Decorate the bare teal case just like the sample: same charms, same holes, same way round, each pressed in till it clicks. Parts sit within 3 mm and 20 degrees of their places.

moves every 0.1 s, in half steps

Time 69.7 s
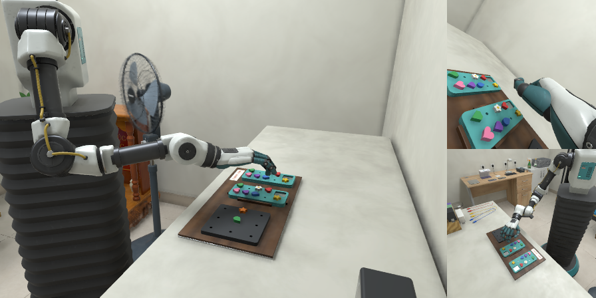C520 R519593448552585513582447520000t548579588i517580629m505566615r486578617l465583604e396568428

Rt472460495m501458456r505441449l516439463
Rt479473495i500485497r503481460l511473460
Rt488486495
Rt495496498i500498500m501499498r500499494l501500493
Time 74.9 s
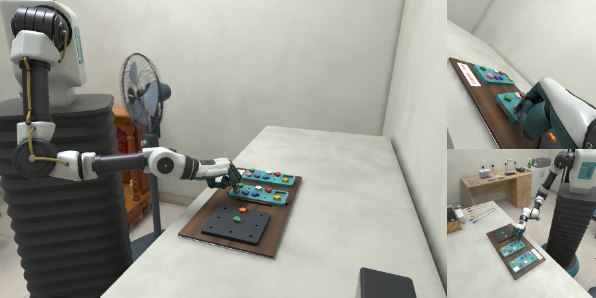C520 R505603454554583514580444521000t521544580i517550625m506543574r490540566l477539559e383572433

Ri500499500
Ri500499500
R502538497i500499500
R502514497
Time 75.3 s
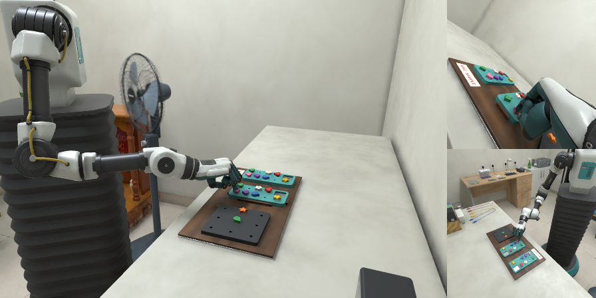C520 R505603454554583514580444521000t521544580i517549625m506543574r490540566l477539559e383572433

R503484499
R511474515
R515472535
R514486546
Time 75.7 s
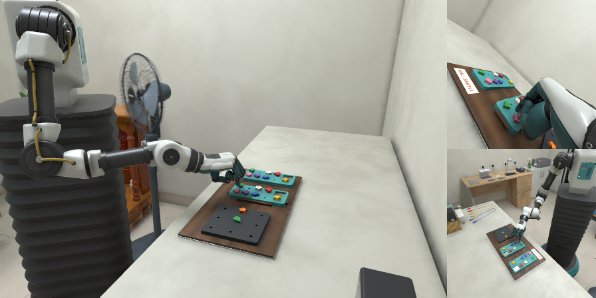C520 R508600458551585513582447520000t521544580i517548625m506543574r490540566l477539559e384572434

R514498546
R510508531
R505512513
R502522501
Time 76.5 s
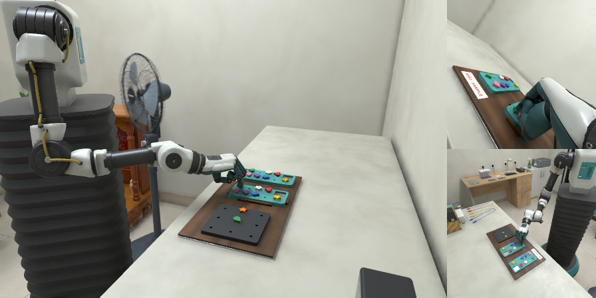C520 R509603463554583513580444520000t521544580i517551625m506543574r490540566l477539559e386575443

hold
hold
R503508499
R507480497i501496499
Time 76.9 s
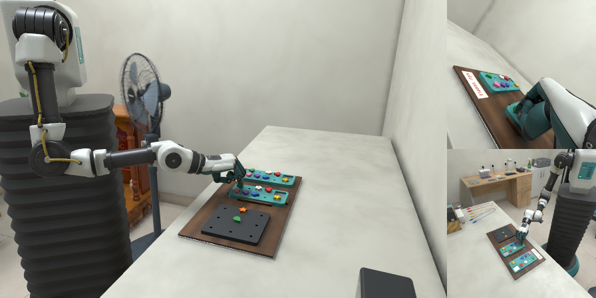C520 R509603463552584513582446520000t521544580i517551625m506543574r490540566l477539559e386575442

R530472489
R551474482i501496499
R561488479i500499500
R561498479i500501500
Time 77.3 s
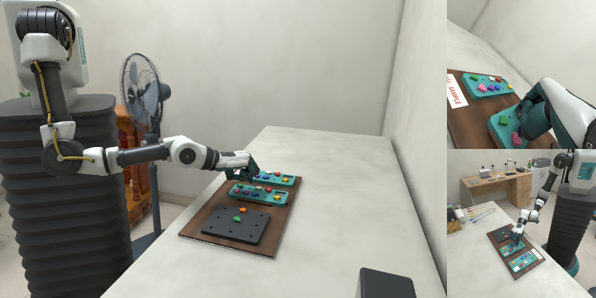C520 R520600459551585513582447521000t521544580i518547624m506543574r490540566l477539559e394573440

R541508487
R516512494
R499520502i499502501
R496526502i499502501
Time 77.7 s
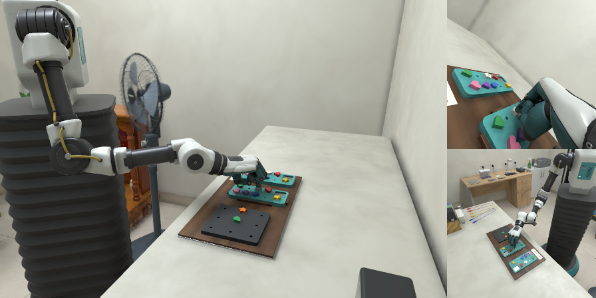C520 R523603457552584513582446521000t521544580i517547624m506543574r490540566l477539559e399573441

R496534502
R496542499i500501500
R498542499
hold
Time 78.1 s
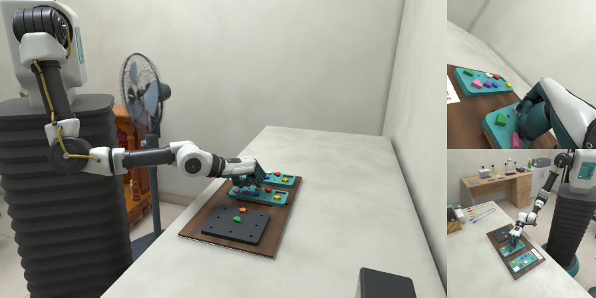C520 R523603457554583513580444520000t521544580i517549625m506543574r490540566l477539559e399573441

R500540500i500499500
Ri500499500
hold
R498526499
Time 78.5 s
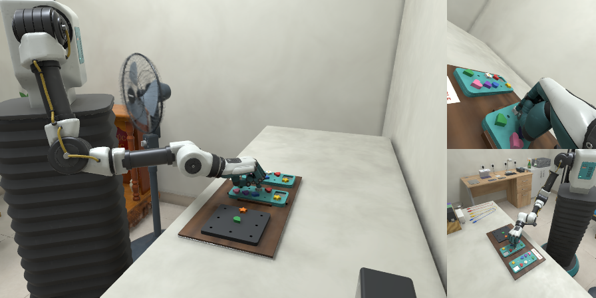C520 R523603457554583514580444520000t521544580i517550625m506543574r490540566l477539559e400573441

R500496500
R508476498i500497499
R521472495i501497499
R528476490
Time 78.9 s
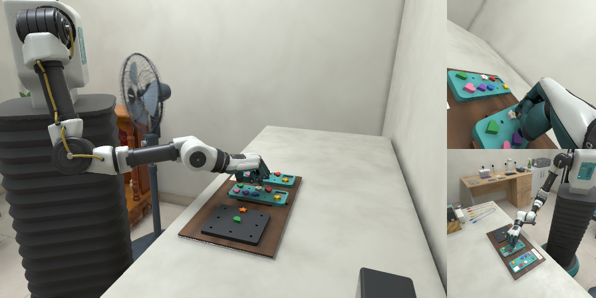C520 R526600456551585513582447520000t521544580i517547624m506543574r490540566l477539559e401572440

R528494490
R525502493i500501500
R514510497
R504514501
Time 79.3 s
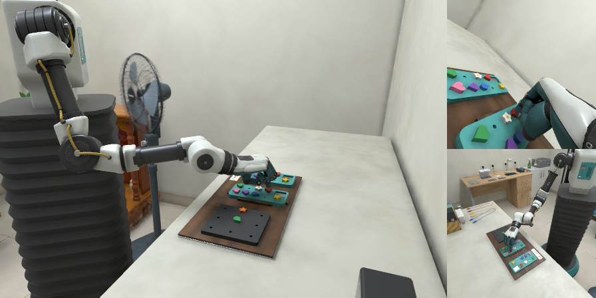C520 R530602455551585513582447520000t521544580i518547624m506543574r490540566l477539559e406571441

R499524502i500499500
R497530501i500498500
R494538501i500498500
R494542501i499500500
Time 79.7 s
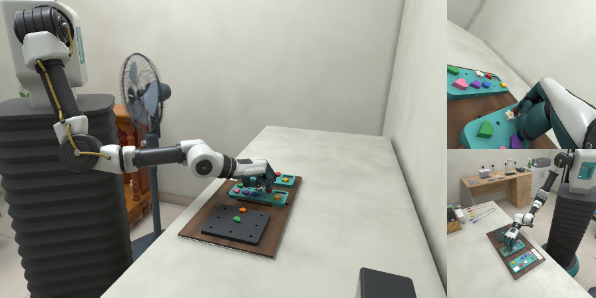C520 R530603455554583513581445520000t521544580i517549625m506543574r490540566l477539559e406571441

hold
R500540500
Ri500497499
Ri500496499
R498536499i501496499
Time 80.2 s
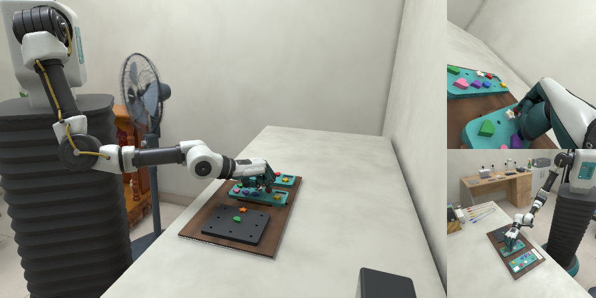C520 R530603455554583514580444520000t521544580i517550625m506543574r490540566l477539559e406571442

R498512499i501496499
R499484497i501496499
R509472480i501495498
R516472460i500496499
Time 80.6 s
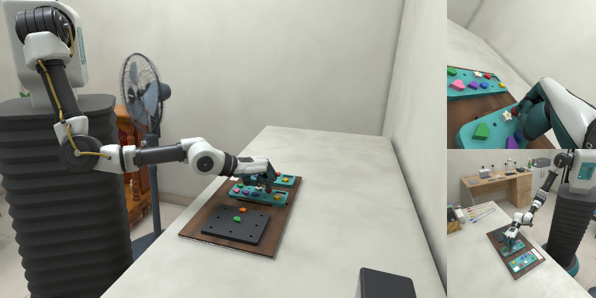C520 R531601453551585513582447520000t521544580i518546624m506543574r490540566l477539559e407570439

R519486448i499501500
R517498446
R512506465i500503501
R505510486i500501500
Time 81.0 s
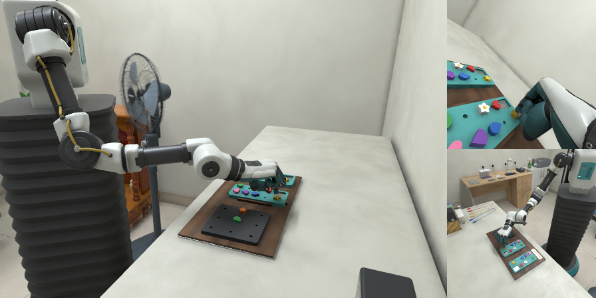C520 R534601443551585513582447521000t521544580i517547624m506543574r490540566l477539559e411566433

R500518500i500501501
R498526503
R496532502i499503501
R494542501i500501500
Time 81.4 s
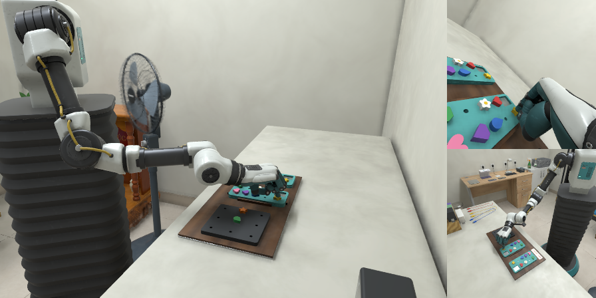C520 R535603443553584513581445520000t521544580i517549625m506543574r490540566l477539559e411566434

R496542499
Ri500497499
hold
R502540501i501495499
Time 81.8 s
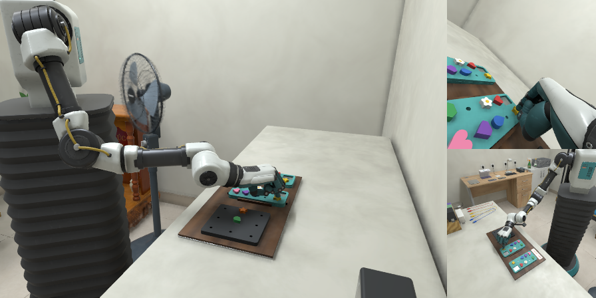C520 R534603443555583514580444520000t521544580i517551625m506543574r490540566l477539559e411566434

Ri501495499
R497524501
R497488501
R494460501498502506500i501495498
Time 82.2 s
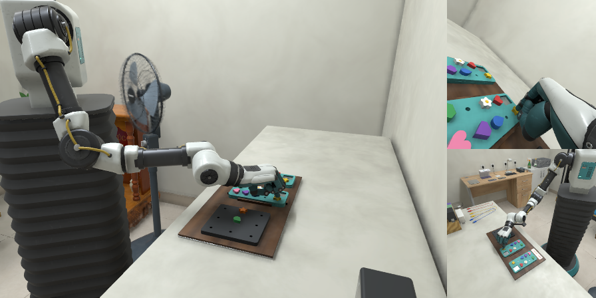C520 R534603443552584513582446520000t521544580i517550625m506543574r490540566l477539559e411566433

R487450501499506502500i500495498
R467448499499512497500i499500500
R446442494499520494500i499502501
R430430488500526493500
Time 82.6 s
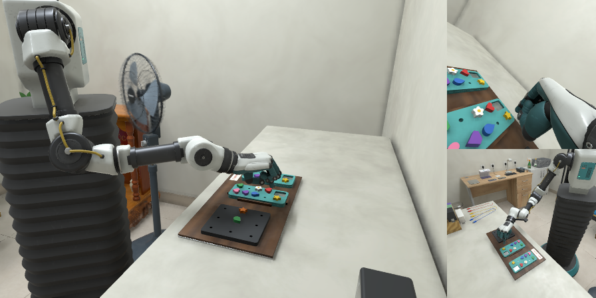C520 R529593441554584509583446514000t521544580i517547624m506543574r490540566l477539559e403567430

R423430485501530491500i500501500
R420438486501532491500
R417448486500534490500
R419460488500534490500
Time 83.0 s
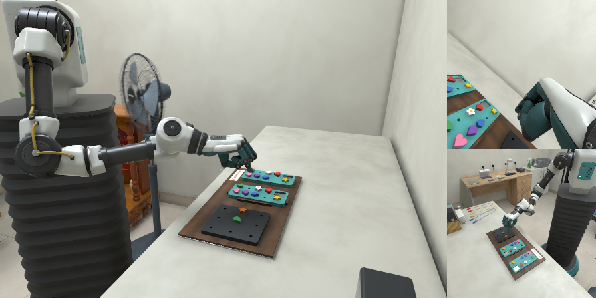C520 R513580437559581497580441496000t521544580i518546624m506543574r490540566l477539559e388566422

R421474487498532492500
R430484488498530492500i500502501
R450494492499522494500
R471498497499514497500
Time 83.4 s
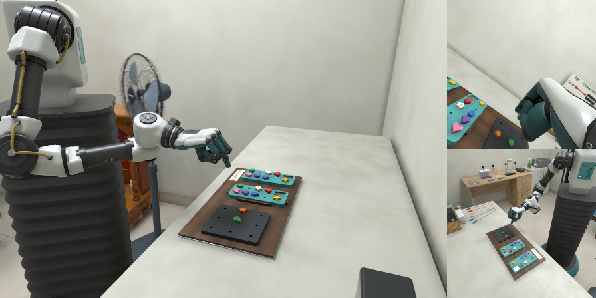C520 R499576434562577484574436480000t521544580i518547624m506543574r490540566l477539559e376565420

R488500499
hold
hold
hold
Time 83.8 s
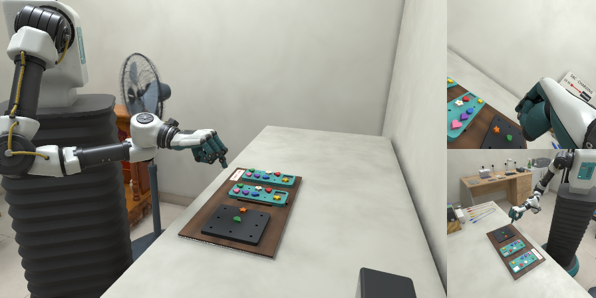C520 R497577434562577482574436479000t521544580i518548624m506543574r490540566l477539559e375565421

hold
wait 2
R502500504
hold
hold
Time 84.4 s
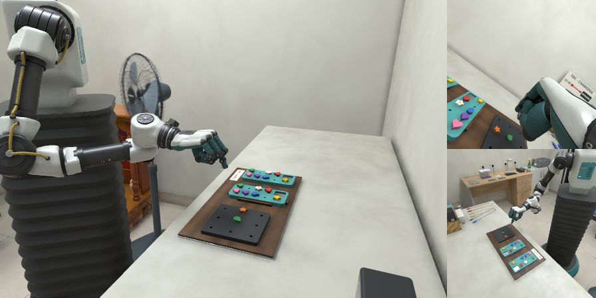C520 R498577434562577482574436479000t521544580i518548624m506543574r490540566l477539559e375566421

hold
Rt500500501i499502501
Rt499500511i498512503m500500507r500499502
Rt497488533i499532504m499505525r500499518l501497509
Rt495462543i502548501m498530545r498515544l500504532
Rt495449532i503545498m498552543r497546553l497532548
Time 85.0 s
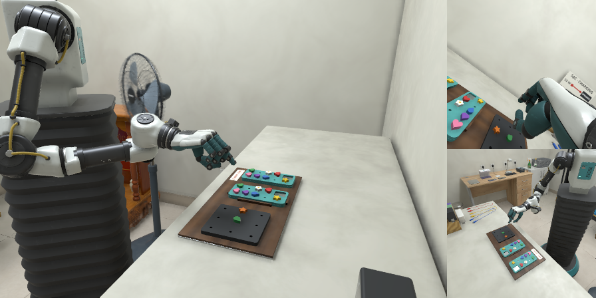C520 R498577434562577482574436479029t517525619i517581629m504556610r489543597l476536580e375566421

Rt497455513i504530496m497553526r497560538l493565534
Rt499474499i503518496m501534508r500549514l496557514
Rm500518500r500528500
Rr500513498l500511495
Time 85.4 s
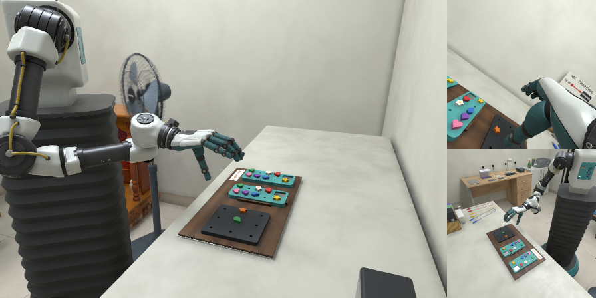C520 R498577434562577482574436479096t515489623i521604625m504603626r488602623l473598605e375566421

Rl500507496
Rm500502500
hold
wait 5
Rl499502499
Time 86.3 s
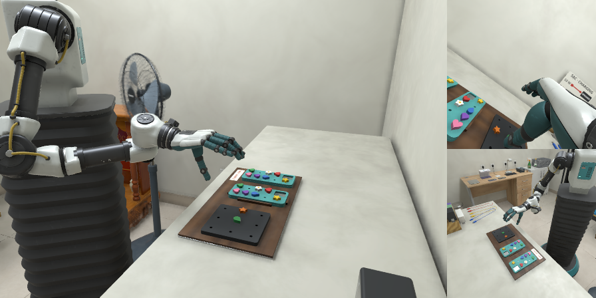C520 R498577434562577482574436479096t515488623i521605625m504606625r487606622l473602603e375566421

hold
hold
hold
hold
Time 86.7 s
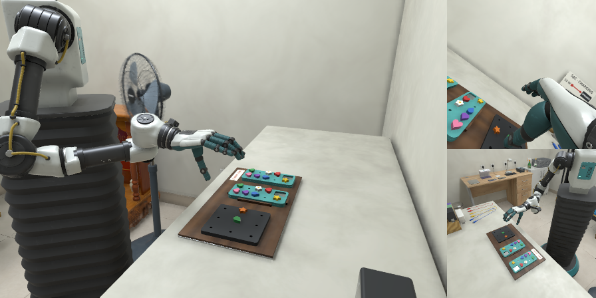C520 R498577434562577482574436479096t515488623i521605625m504606625r487606622l472604602e375566421

done
